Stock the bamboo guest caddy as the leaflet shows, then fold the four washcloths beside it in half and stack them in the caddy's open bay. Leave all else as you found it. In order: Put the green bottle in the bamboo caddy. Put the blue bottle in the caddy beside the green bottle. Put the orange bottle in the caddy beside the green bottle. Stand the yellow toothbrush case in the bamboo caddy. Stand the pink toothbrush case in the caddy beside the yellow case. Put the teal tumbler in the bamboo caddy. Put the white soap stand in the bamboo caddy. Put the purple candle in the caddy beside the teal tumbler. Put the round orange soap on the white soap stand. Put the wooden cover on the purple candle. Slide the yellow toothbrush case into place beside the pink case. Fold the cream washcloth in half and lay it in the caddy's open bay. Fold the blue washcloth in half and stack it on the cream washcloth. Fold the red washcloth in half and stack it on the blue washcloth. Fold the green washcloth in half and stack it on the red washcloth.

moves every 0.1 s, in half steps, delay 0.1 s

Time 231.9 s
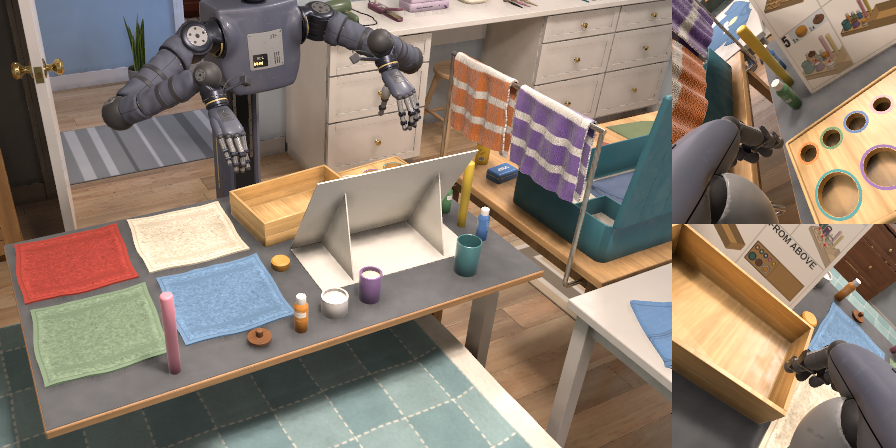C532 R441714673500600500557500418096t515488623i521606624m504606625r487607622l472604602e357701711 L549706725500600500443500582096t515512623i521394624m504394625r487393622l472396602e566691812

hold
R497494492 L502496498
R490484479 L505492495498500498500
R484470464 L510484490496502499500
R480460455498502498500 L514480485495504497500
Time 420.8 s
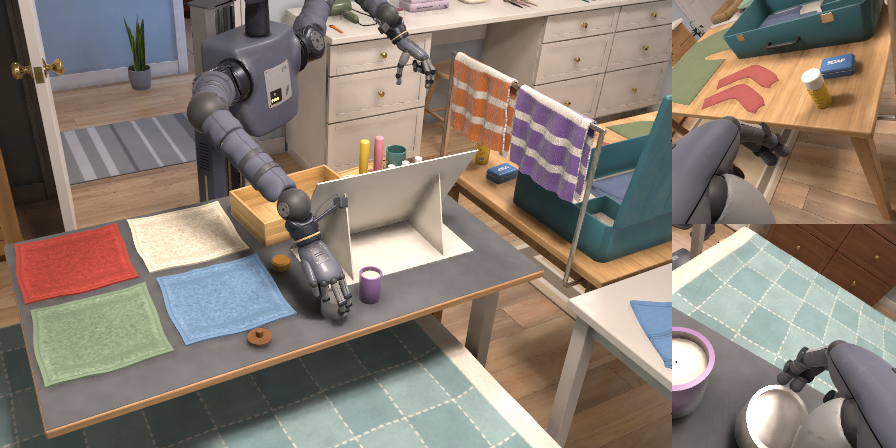C532 R508739559515598509547501412067t515506624i523588625m506589626r490540566l478539560e434662626 L569703790499598482406505534078t515500624i524407626m506407625r490460566l479461559e502638872

Rt500505500i500495500m500495500
Rt500505500i500495500m500495500
Rt500499500i500495500m500495500
Ri501500500m500495500
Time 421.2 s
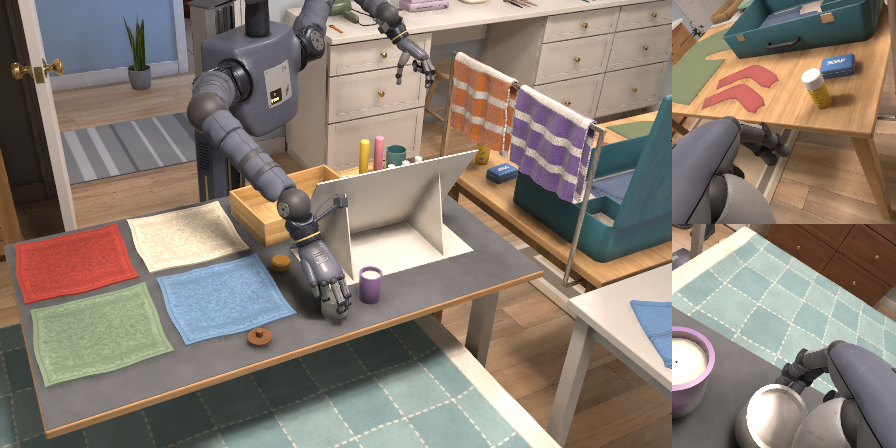C532 R508739559515598509547501412058t515510624i524582625m506584626r490540566l478539560e434662626 L569703790499598482406505534078t515500624i524407626m506407625r490460566l479461559e502638872

Rm500494500
Rt500508500i500498500m500498499
Rt501519498i499491499m500493498r500500498l501501498
Rt502530495i498486498m500488496r500500497
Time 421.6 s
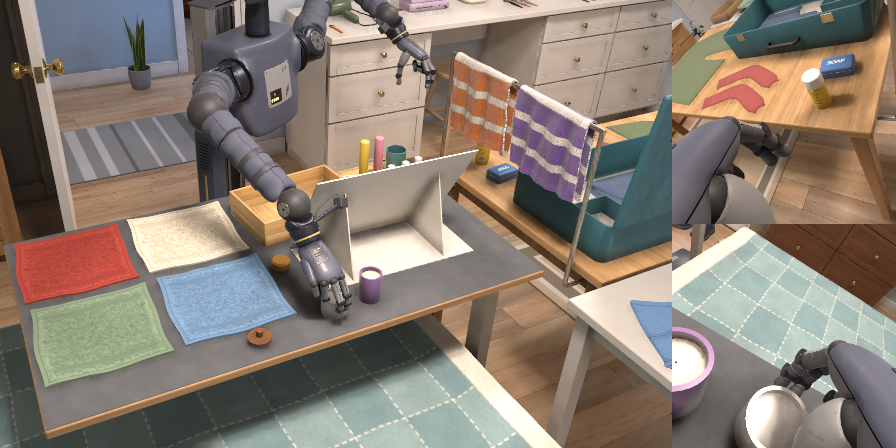C532 R508739559515598509547501412056t515510624i524581625m506580626r490540566l478539560e434662626 L569703790499598482406505534078t515500624i524407626m506407625r490460566l479461559e502638872

Rt502530495i498486498m500486496l501501497
Rt502530494i498484498m500484496r500500497
Rr500500497l500500498
Rl500500498
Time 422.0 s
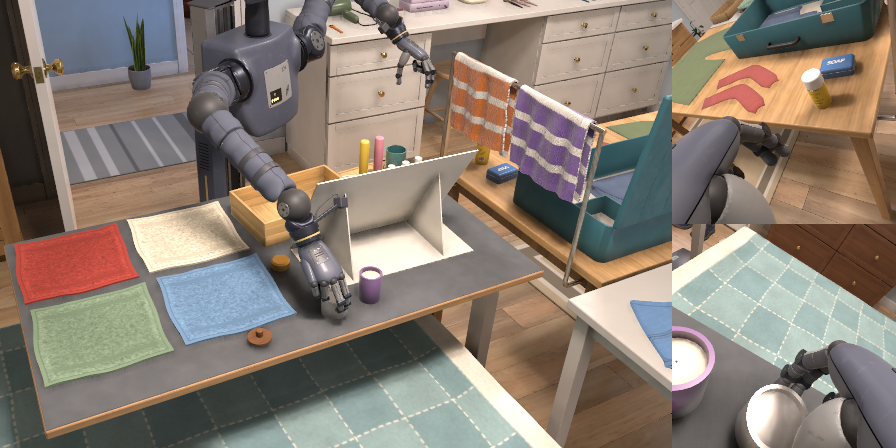C532 R508739559515598509548501412053t515512624i524580625m506579625r490540562l479540556e434662626 L569703790499598482406505534078t515500624i524407626m506407625r490460566l479461559e502638872

Rt502530494r500500497l500500498
hold
Rr500501497l500501498
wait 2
R500496500r500501498l500501498
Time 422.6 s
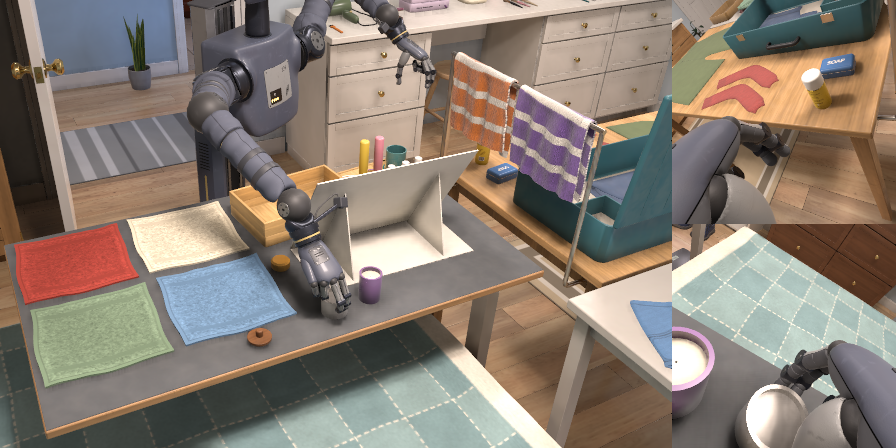C532 R508739559515598509547501412053t515512624i524580625m506579625r490541558l478541553e434662626 L569703790499598482406505534078t515500624i524407626m506407625r490460566l479461559e502638872

R500492500
R498486498
R493484497r500501499
R482484491
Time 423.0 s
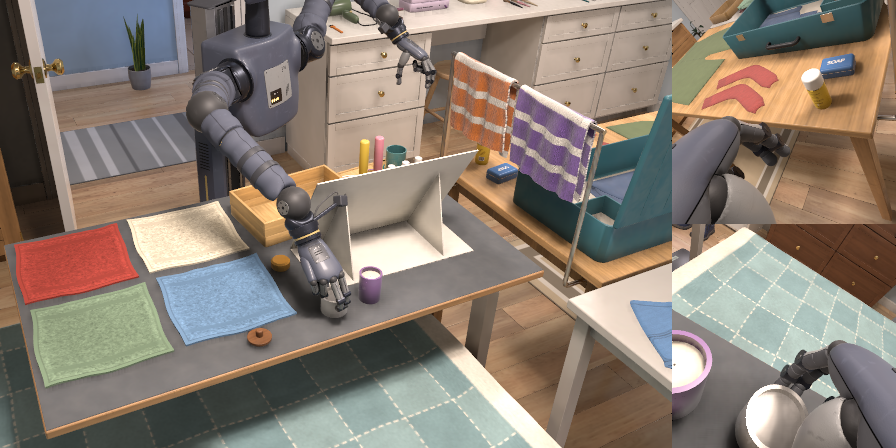C532 R507737559515598509547501412053t515512624i524579625m506579625r490541556l478542551e433661626 L569703790499598482406505534078t515500624i524407626m506407625r490460566l479461559e502638872

R469486485
R460488479
R455490477
R453490478
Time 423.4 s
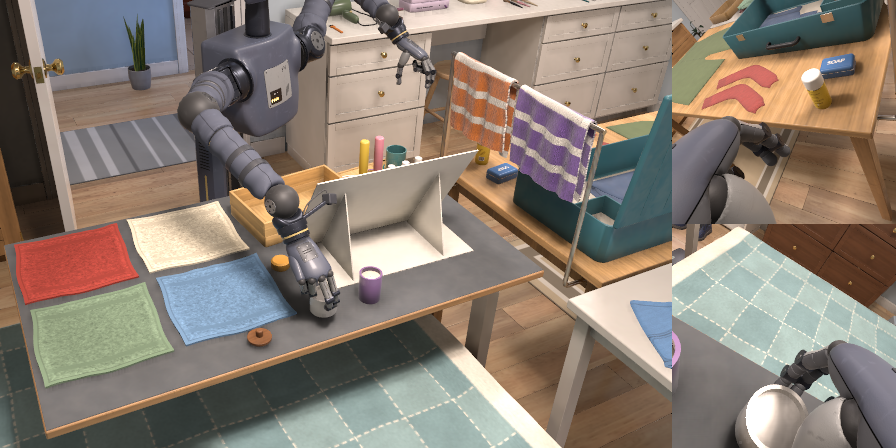C532 R500735555515598509548501412053t515512624i524579625m506579625r490542556l478542551e429662626 L569703790499598482406505534078t515500624i524407626m506407625r490460566l479461559e502638872

R456488479
R453486486
R446482495500498500500
R441474512500496500500
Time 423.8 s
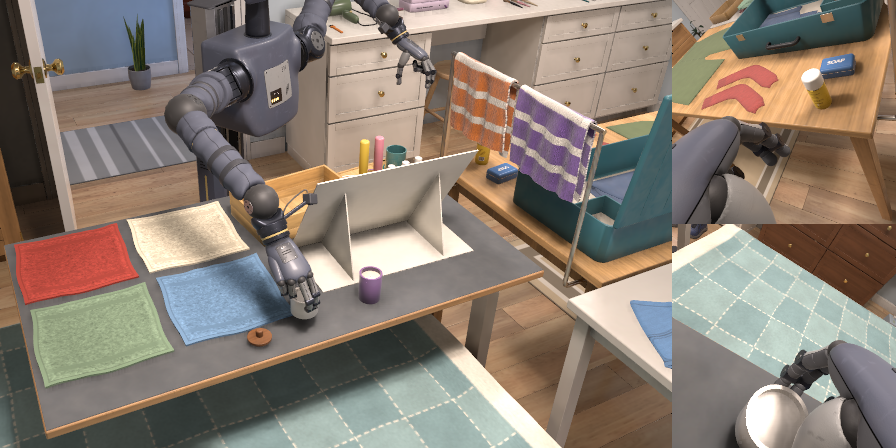C532 R490732551515598509548501412053t515512624i524579625m506579625r490542556l478542551e421663626 L569703790499598482406505534078t515500624i524407626m506407625r490460566l479461559e502638872

R438468527500494500500
R437464533500494500500
R435464534500494500500
R437466533502494500500
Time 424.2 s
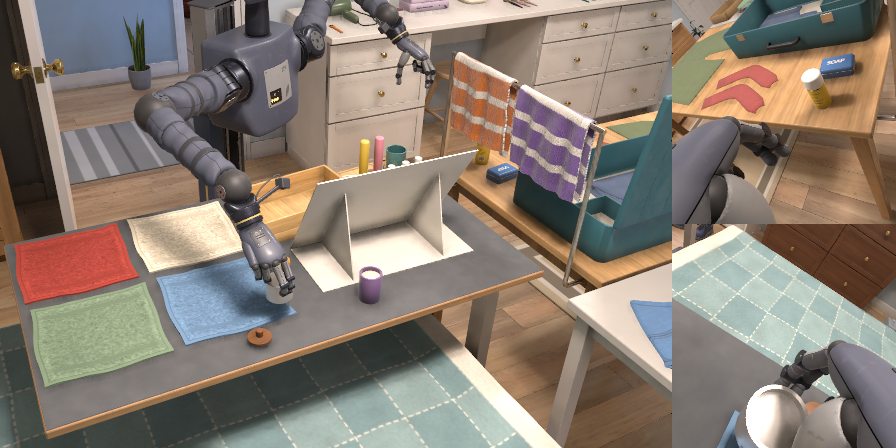C532 R476725557515598509551501414053t515512624i524579625m506579625r490542556l478542551e403664629 L569703790499598482406505534078t515500624i524407626m506407625r490460566l479461559e502638872

R439468533502494502500
R447470532500494502500
R454474528500494502500
R463480521
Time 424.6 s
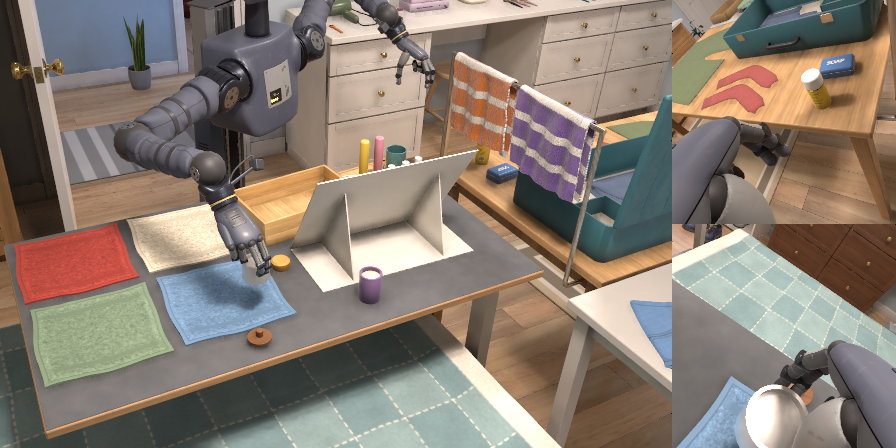C532 R464719563515598510555500416053t515512624i524579625m506579625r490542556l478542551e388685633 L569702790499598482406505534078t515500624i524407626m506407625r490460566l479461559e502638872

R472484513502498502500 L500500502
R483490507
L500500500
hold
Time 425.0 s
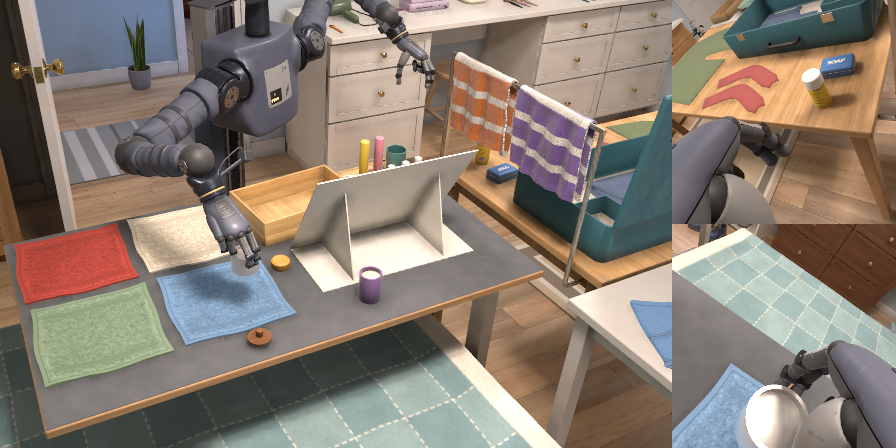C532 R459716566514598511556501417053t515512624i524579625m506579625r490542556l478542551e387695636 L569702790499598482406505534078t515500624i524407626m506407625r490460566l479461559e502638872

hold
hold
hold
R500500500e496496503 Le504492497
Re496492503 L500502500e506486499
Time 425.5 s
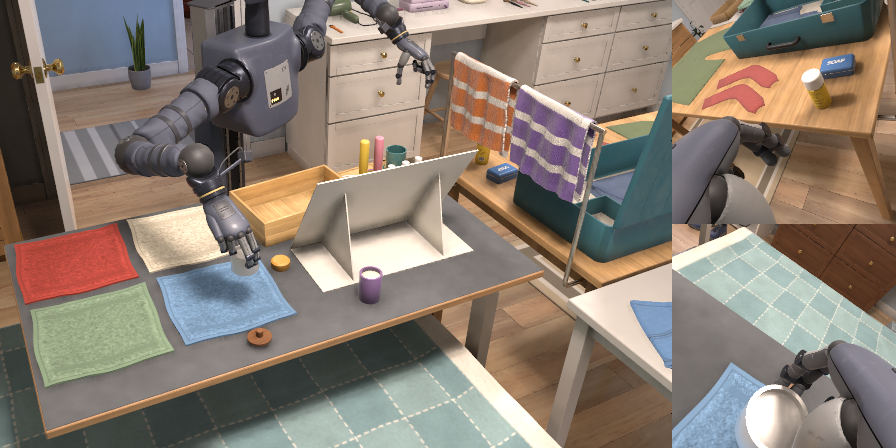C532 R459716566513598511556502417053t515512624i524579625m506579625r490542556l478542551e387695636 L569702790499598482406505534078t515500624i524407626m506407625r490460566l479461559e502638872

Re497490505 Le510484498
Re497490505 Le510484500
Rt501530494i500485498m499485497r499501500e497488505 Le512482500
Re497484507 Le514480502
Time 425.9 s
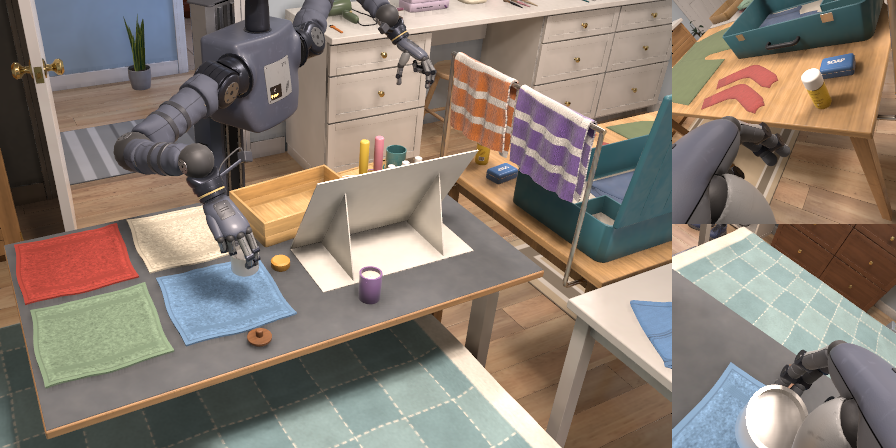C532 R459717566513598511556502417053t515512624i524579625m506579625r490542556l478542551e386692636 L569703790499598482406505534078t515500624i524407626m506407625r490460566l479461559e504634872

Re495480507 Le519480503
Re495480507 Le521482504
Re495478507 Le521484504
Re497476507 Le521486504
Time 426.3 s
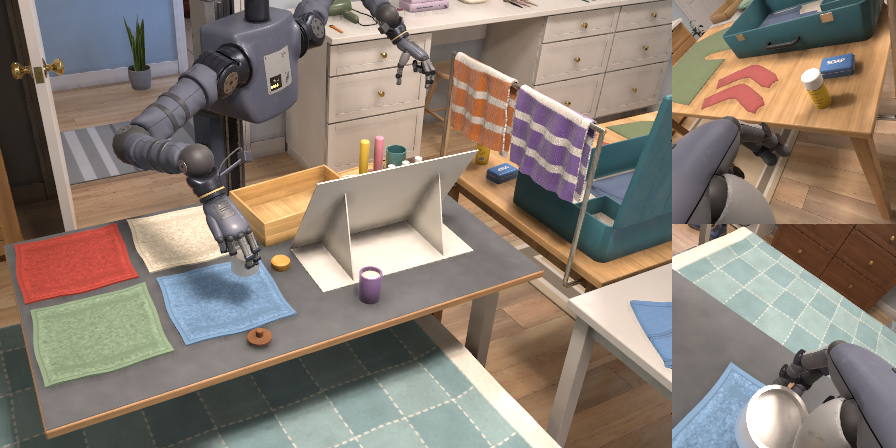C532 R459717566513598511556502417052t514512624i525579626m506579626r490543556l478542551e386688637 L569703790499598482406505534078t515500624i524407626m506407625r490460566l479461559e507630873

Re497476507 Le521488506
Re497474507 Le521490506
Re497474507 Le521490504
Re497474507 Le519490505
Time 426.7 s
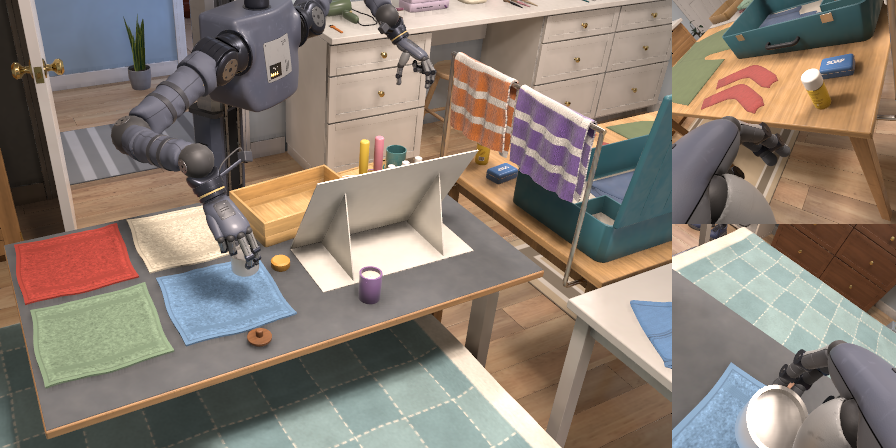C532 R459717566513598511556502417052t514512624i525579626m506579626r490543556l478542551e385682639 L569703790499598482406505534078t515500624i524407626m506407625r490460566l479461559e512627874

Re499474506 Le519492505
Re499474506 Le519492503
Re499476506 Le517492503
Rt503530494i498485497e501478504 Le514492502
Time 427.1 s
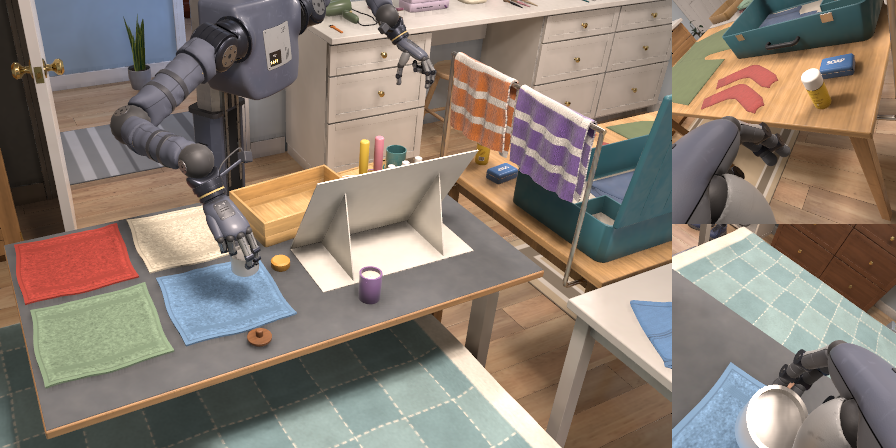C532 R459717566513598511556502417052t514512624i525579626m506579626r490543556l478542551e385677640 L569703790499598482406505534078t515500624i524407626m506407625r490460566l479461559e516625875

Re501482504 L500498500e510492500
Re501486504 Le508494501
R500496500e501488504 Le506494501
Re500490502
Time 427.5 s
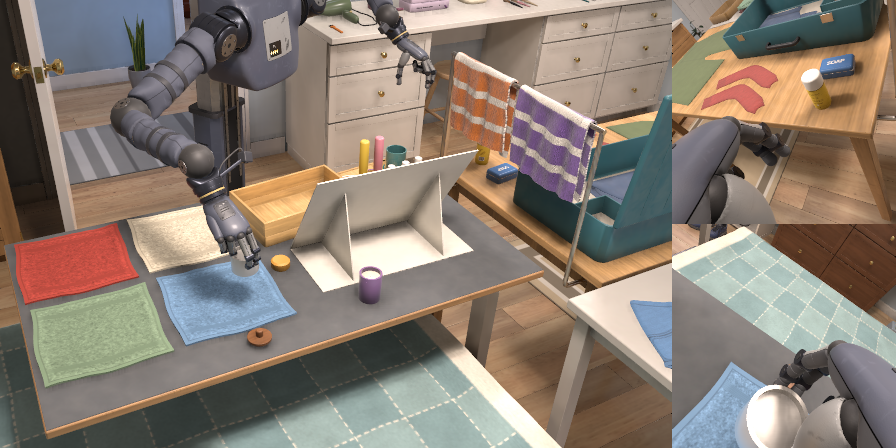C532 R459717566513598511556502417052t514512624i525579625m506579626r490543556l478542551e386673641 L569703790499598482406505534078t515500624i524407626m506407625r490460566l479461559e518623876

hold
L500498502
hold
Rt504531494
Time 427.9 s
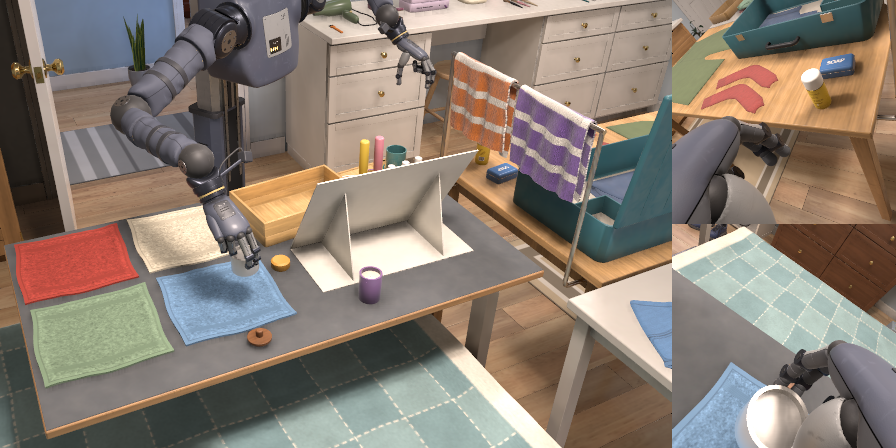C532 R459717566513598511556502417052t514512624i525579625m506579626r490543556l478542551e386671641 L569703790499598482406505534078t515500624i524407626m506407625r490460566l479461559e519623876

hold
hold
R501498516498496500500
R502498536500492500500
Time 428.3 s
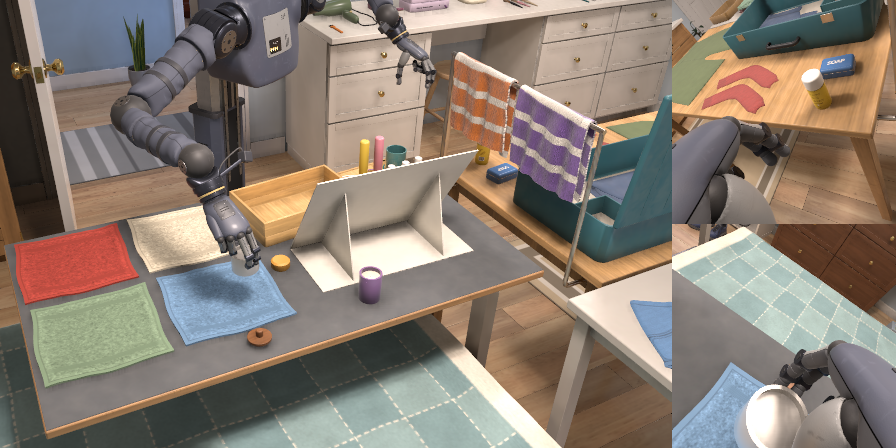C532 R459717566513598511556502417052t515512624i525579625m506579626r490543556l478542551e386671641 L569702790499598482406505534078t515500624i524407626m506407625r490460566l479461559e519623876

R503498554500490500500
R505498566500486500500
R507500576500484500500
R508500582500484500500e473516533
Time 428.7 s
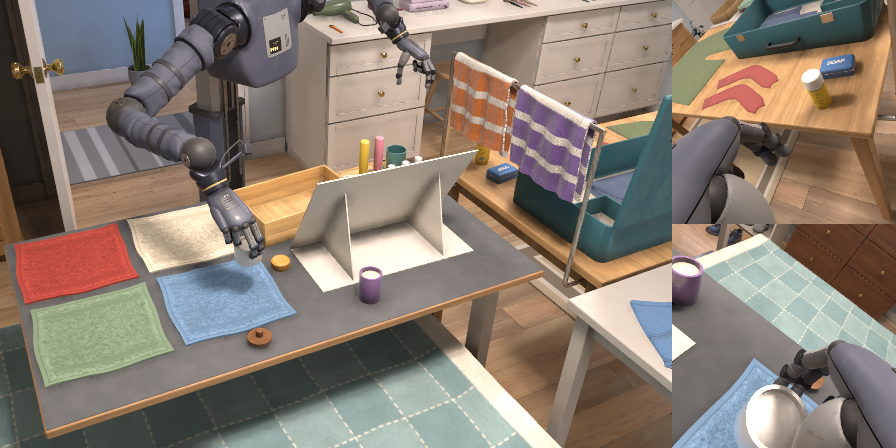C532 R459716577513599511562501422052t515512624i524579625m506579626r489543556l478542551e381675646 L569702790499598482406505534078t515500624i524407626m506407625r490460566l479461559e519623876

R508500584502484500500
R508498584502482500500
R508500584502482500500
R510500581500482500500
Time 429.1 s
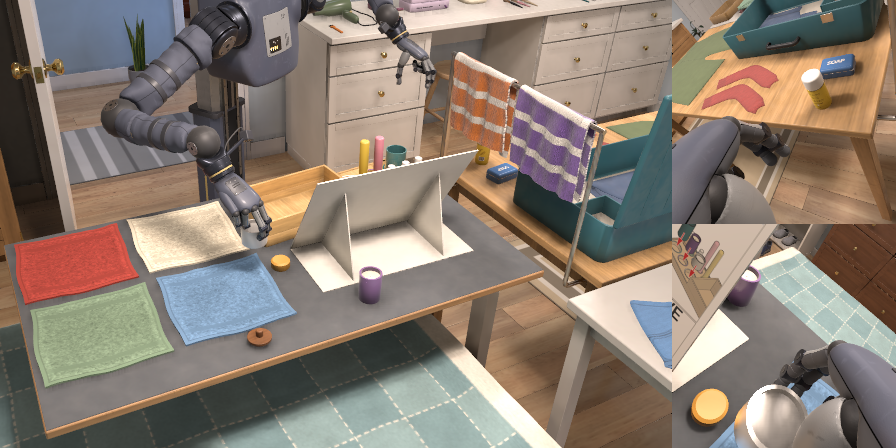C532 R461717595511599513572501430052t515511624i524579625m506579626r489543556l478542551e375679654 L569702790499598482406505534078t515500624i524407626m506407625r490460566l479461559e519623876

R512498581500482500500
R514498581502484500500
R522500579502486500500
R531500576502486500500
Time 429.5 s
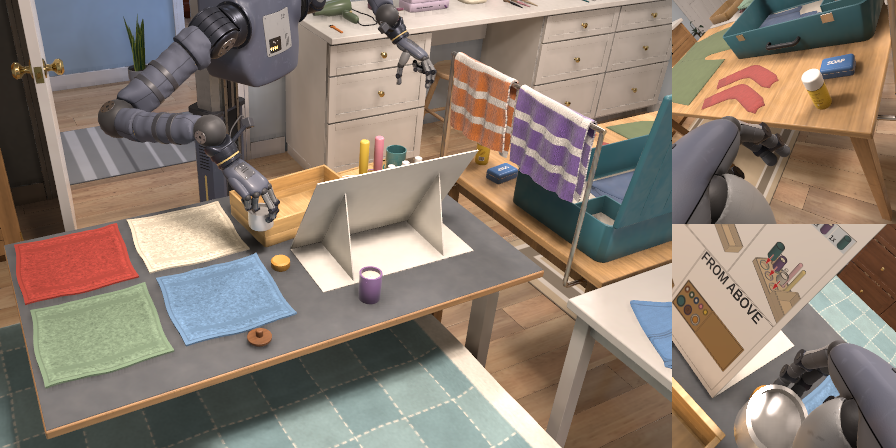C532 R464717613509599514580501440052t515511624i524579625m506579626r489543556l478542551e371682660 L569702790499598482406505534078t515500624i524407626m506407625r490460566l479461559e519622876

R539500572502486500500t501531494i498485498m500486497e505494491 L500500500
R545498569500486500500
R547498569500488500500
R547498569500488500500
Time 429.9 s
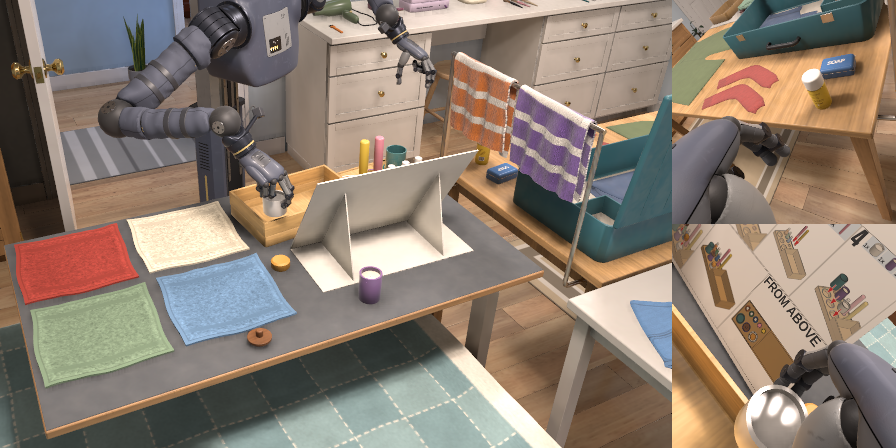C532 R472717630508599515586501449053t515512624i524579625m506579626r489543556l478542551e372682659 L569702790499598482406505534078t515500624i524407626m506407625r490460566l479461559e519622876

R545500571500488500500
R545498571502488500500
R545498571502486500500
R545498569500486500500
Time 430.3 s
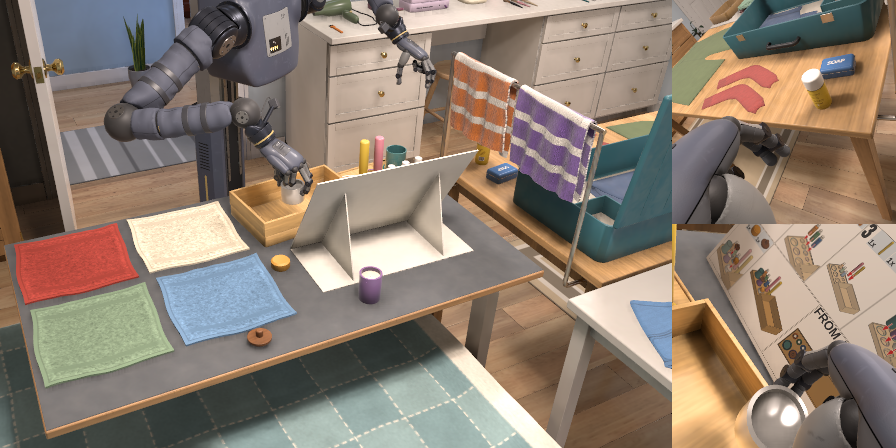C532 R482717645506599516590502457053t514512624i524579625m506579626r489543556l478542551e378682654 L569702790499598482406505534078t515500624i524407626m506407625r490460566l479461559e519623876

R547498569500488500500
R546498567500490500500
R541500562502498498500
R539500558502504498500
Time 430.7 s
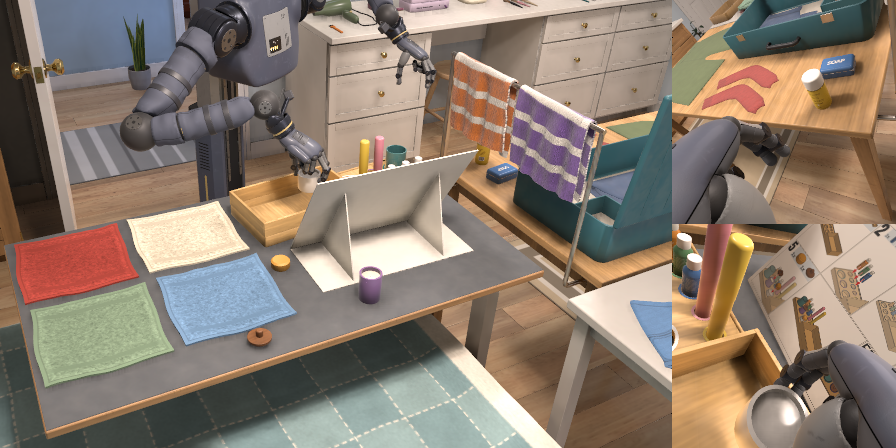C532 R492717661504599516594502466053t514512624i524579625m506579626r489543556l478542551e389686648 L569702790499598482406505534078t515500624i524407626m506407625r490460566l479461559e519623876

R536498557500508500500
R538498554500510500500
R538500554502508500500
R538500554500508500500
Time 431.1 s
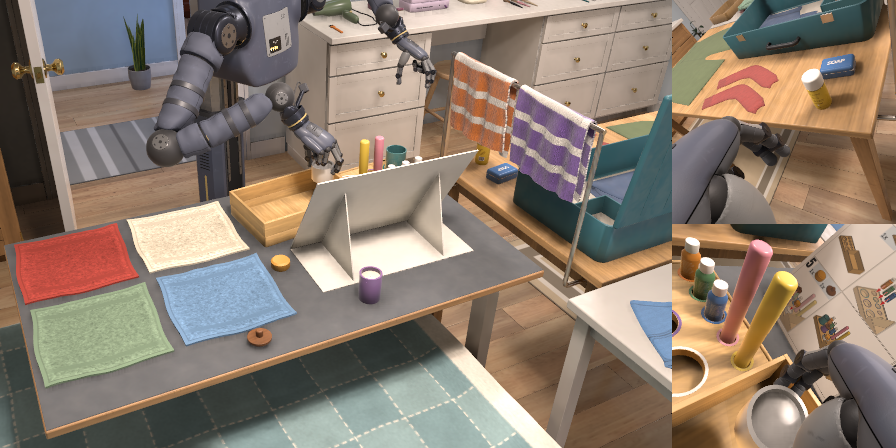C532 R501717673505599516592502461053t514512624i524579625m506579626r489543556l478542551e404699652 L569702790499598482406505534078t515500624i524407626m506407625r490460566l479461559e519623876

R538498554500508500500
R538498554500508500500
R538502552500508500500
R535506549500508498500
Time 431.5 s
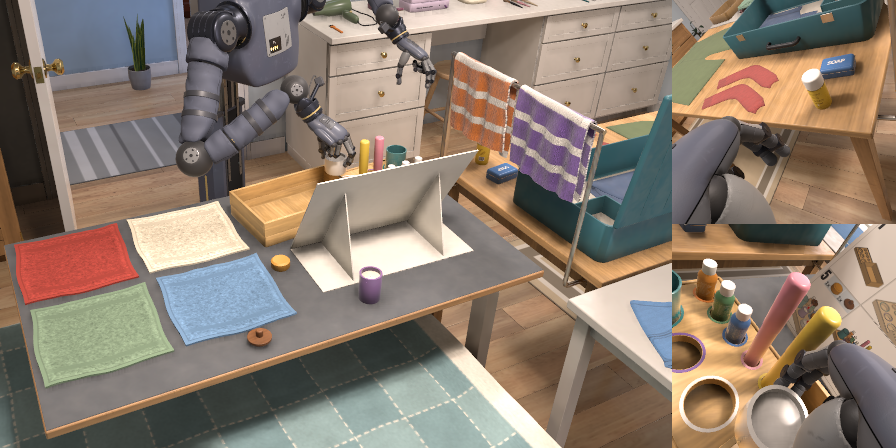C532 R509717685506599516589502455053t514512624i524579625m506579626r489543556l478542551e420708659 L569702790499598482406505534078t515500624i524407626m506407625r490460566l479461559e519623876

R529512538500510498500
R521518525500510500500
R515522518500508500500
R514526512500508500500
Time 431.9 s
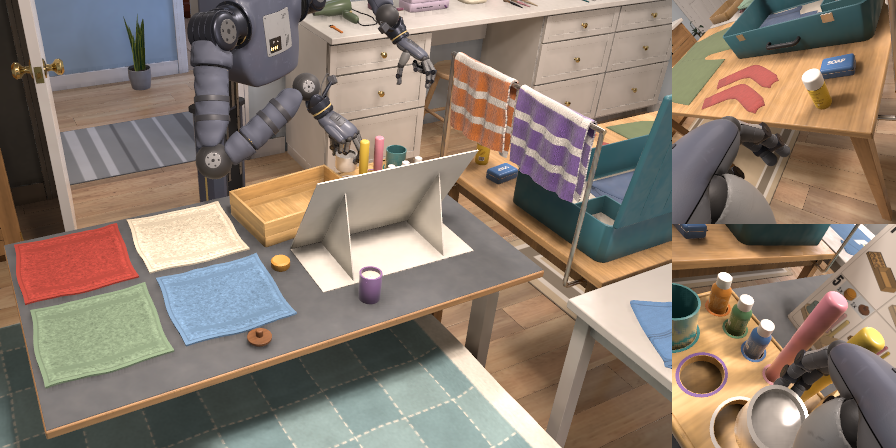C532 R516720694508599515586501449053t514512624i524579625m506579626r489543556l478542551e429714667 L569702790499598482406505534078t515500624i524407626m506407625r490460566l479461559e519623876

R512526508500508500500
R509522507500508500500
R507516507500506500500
R505512505
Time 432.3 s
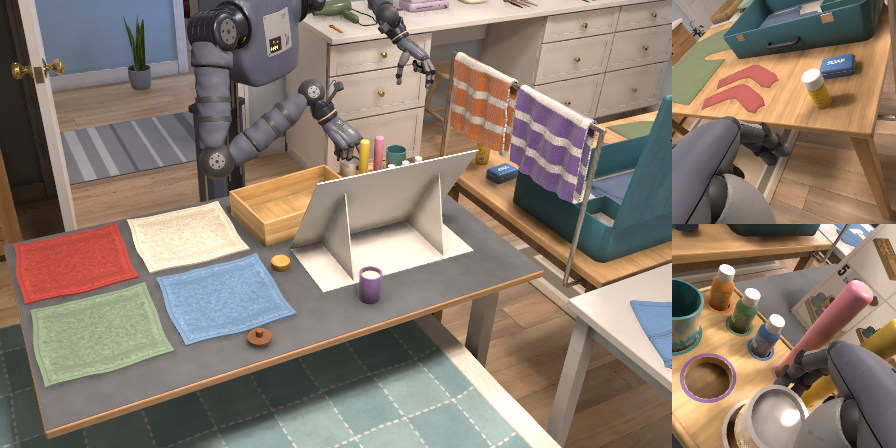C532 R519726696508599515582501443053t514512624i524579625m506579626r489543556l478542551e430716671 L569702790499598482406505534078t515500624i524407626m506407625r490460566l479461559e519622876

R502506502500502500500
hold
hold
hold
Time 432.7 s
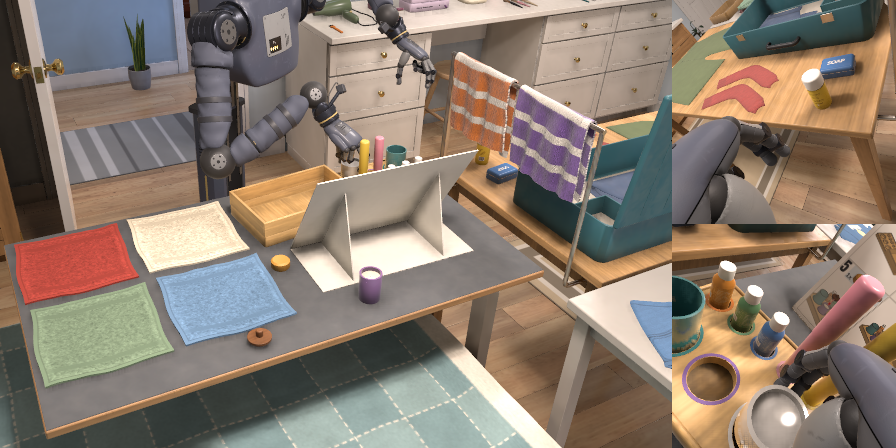C532 R519728696509599514581501442053t514512624i524579625m506579626r489543556l478542551e430716672 L569702790499598482406505534078t515500624i524407626m506407625r490460566l479461559e519622876

hold
R498498498
hold
hold
R500498500
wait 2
R500500500
R500504500
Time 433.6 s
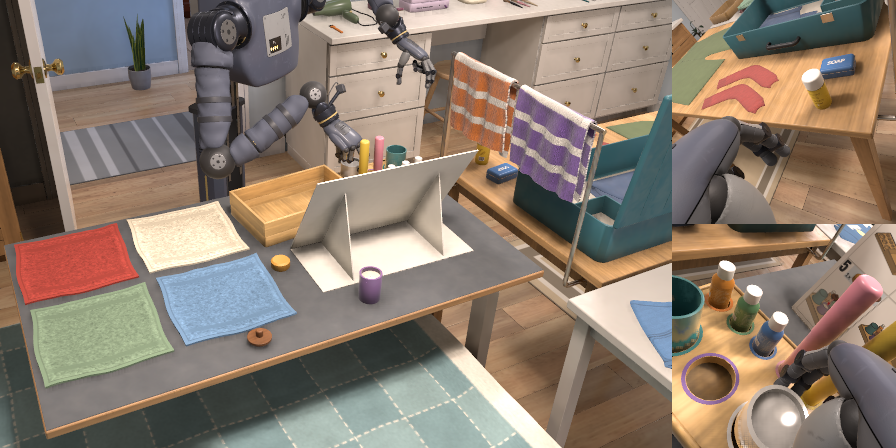C532 R519727696509599514582501442053t514512624i524579625m506579626r489543556l478542551e430716672 L569702790499598482406505534078t515500624i524407626m506407625r490460566l479461559e519622876

R500506500
R500508498498500500500
R500510498
R500510498498500500500
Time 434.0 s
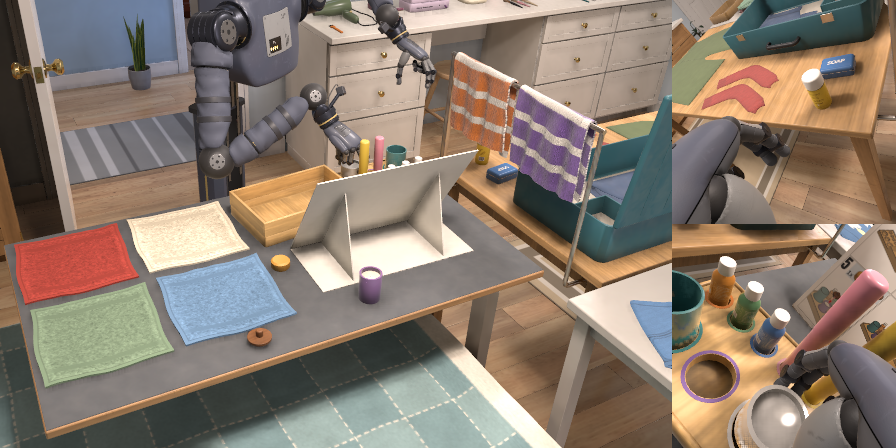C532 R519729696508599514582501442053t514512624i524579625m506579626r489543556l478542551e429716672 L569702790499598482406505534078t515500624i524407626m506407625r490460566l479461559e519622876

R500506500
R500502500
R500500500
hold
hold
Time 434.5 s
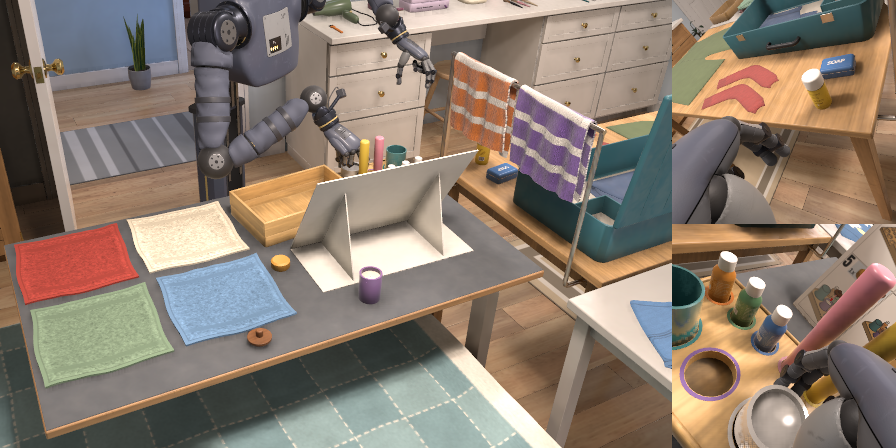C532 R519731696508599513581501442053t514512624i524579625m506579626r489543556l478542551e428716672 L569702790499598482406505534078t515500624i524407626m506407625r490460566l479461559e519622876

R500500500
hold
R500502498
R498504498
R498506500
R500508500
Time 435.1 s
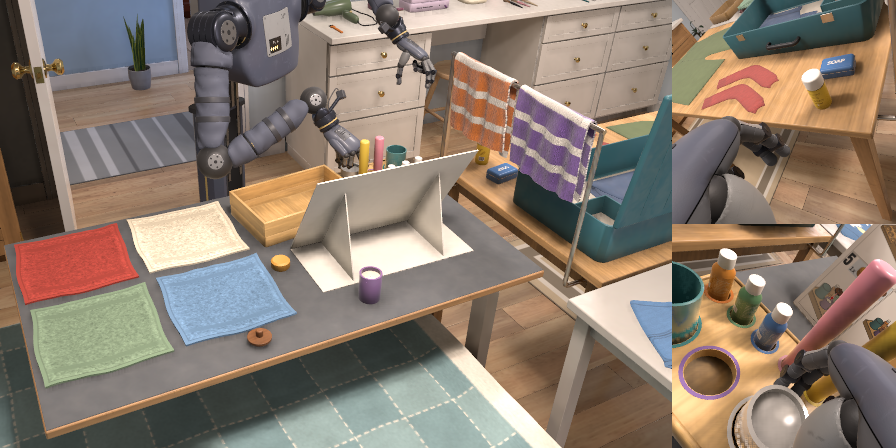C532 R519732696508599513581501442053t514512624i524579625m506579626r489543556l478542551e428716672 L569702790499598482406505534078t515500624i524407626m506407625r490460566l479461559e519622876

R500508500
R500506500
R500504500
Rt503530493m500485496
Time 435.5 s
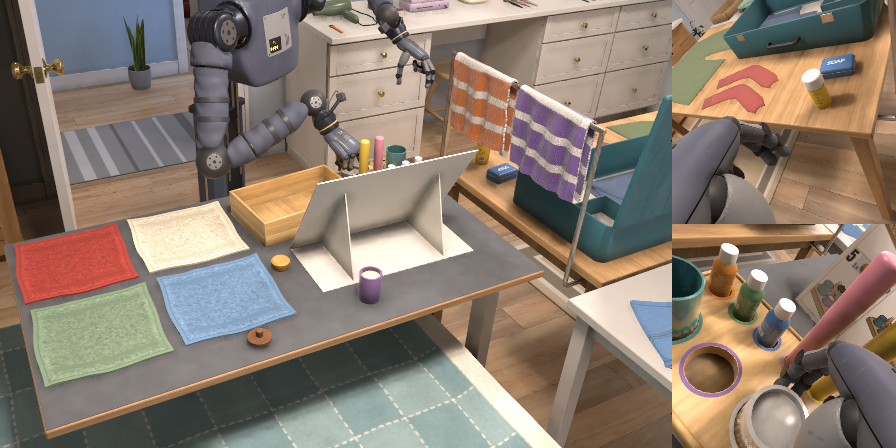C532 R519733696508599513581501442053t514512624i524579625m506579626r489543556l478542551e427716672 L569702790499598482406505534078t515500624i524407626m506407625r490460566l479461559e519622876

R498500500
hold
hold
hold
R500500500
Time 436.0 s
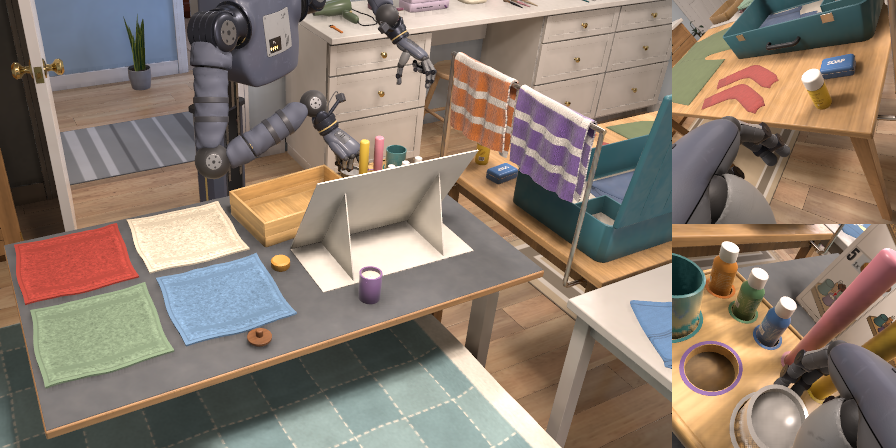C532 R519734696508599513581501442053t515512624i524580625m506579626r489543556l478542551e426716672 L569702790499598482406505534078t515500624i524407626m506407625r490460566l479461559e519622876

R500502500
R500506500
R500508500
R500508500
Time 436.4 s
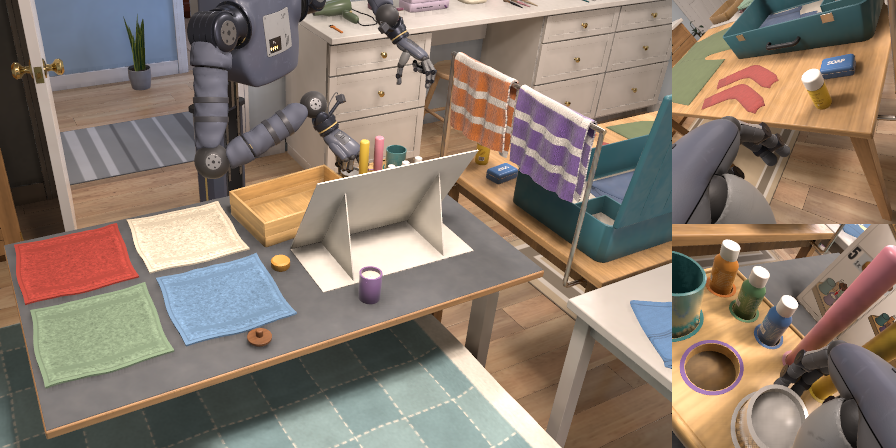C532 R519735696508599513582501442053t515512624i524580625m506579626r489543556l478542551e426716672 L569702790499598482406505534078t515500624i524407626m506407625r490460566l479461559e519622876

R500508500
R500508500
R500506500
R500504500
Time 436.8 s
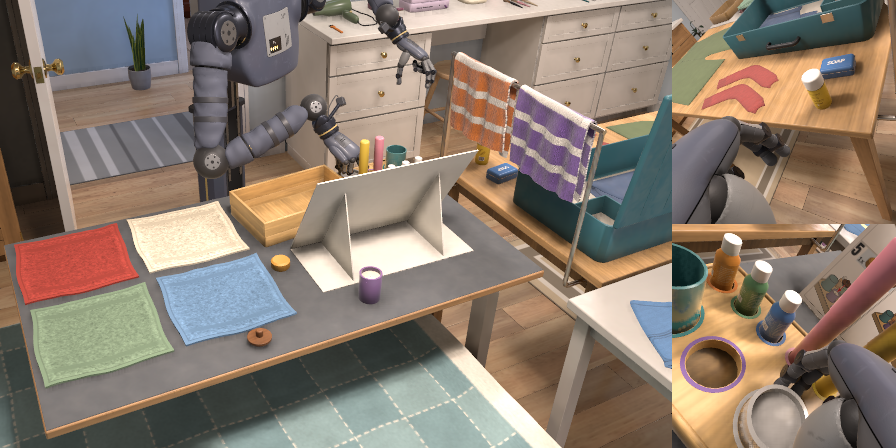C532 R519737696508599513581501442053t515512624i524580625m506579626r489543556l478542551e425717673 L569702790499598482406505534078t515500624i524407626m506407625r490460566l479461559e519622876

R498504500
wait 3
R500500500t501515498i499492499m500492498
Rt499500500i500499500m500499500
Rt500499500i500502500m500502500
Rt500498500i500503500m500503500
